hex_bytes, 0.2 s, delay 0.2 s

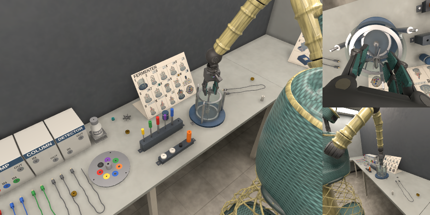R 257 912 1123, 1 100 0, -99 1 -13, 47. Base. Camera 1112, -2 68 73, 100 3 0

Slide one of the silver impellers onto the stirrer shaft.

7F87FD8C1800800800AB1800800800
